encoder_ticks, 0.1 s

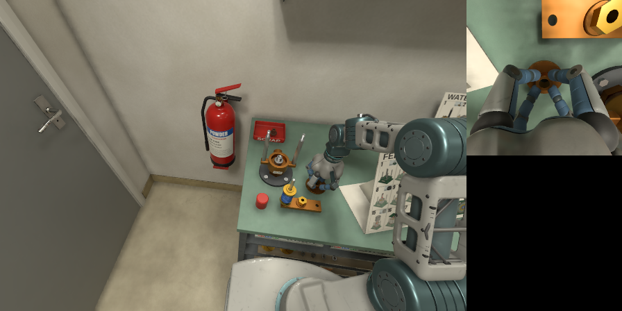R joints 73 -82 33 105 0 41 -35, 495 -97 850, 0 0 -100, 72 70 0, 27, tips 0 -23 157, 23 0 157, 0 23 158, -23 0 157. Torso joints 592. Base. Camera 16 173 1559, 62 8 -78, 13 -99 0
2874,1120,2427,3247,2048,2518,1648,27,0,-23,157,23,0,157,0,23,158,-23,0,157,592,0,0,2048

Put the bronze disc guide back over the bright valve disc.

2871,1119,2397,3249,2048,2545,1652,12,0,-8,151,2,0,147,0,1,146,-4,0,147,592,0,0,2048
